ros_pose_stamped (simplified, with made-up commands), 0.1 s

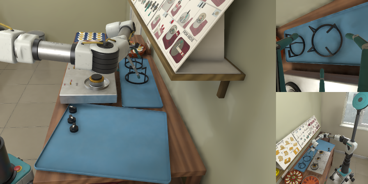R 688 -429 83, 51 -12 -85, -85 9 -52, 160, tips 0 -86 199, 75 43 199, -75 44 200. Base. Camera -391 -966 665, 78 35 -53, 45 -89 8
pose: {position: {x: 0.6878, y: -0.4290, z: 0.0834}, orientation: {x: -0.636, y: 0.722, z: -0.223, w: 0.158}}
gripper: {position: 0.1604}
thumb: {thumb_x: 0.0000, thumb_y: -0.0863, thumb_z: 0.1993}
index: {index_x: 0.0747, index_y: 0.0433, index_z: 0.1995}
middle: {middle_x: -0.0754, middle_y: 0.0436, middle_z: 0.1998}
base: {forward: 0.0000, left: 0.0000, turn_left: 0.000}

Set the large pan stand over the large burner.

pose: {position: {x: 0.6994, y: -0.4408, z: 0.0476}, orientation: {x: -0.641, y: 0.731, z: -0.164, w: 0.165}}
gripper: {position: 0.1602}
index: {index_x: 0.0746, index_y: 0.0433, index_z: 0.1995}
middle: {middle_x: -0.0753, middle_y: 0.0435, middle_z: 0.1999}
base: {forward: -0.0001, left: 0.0000, turn_left: 0.000}
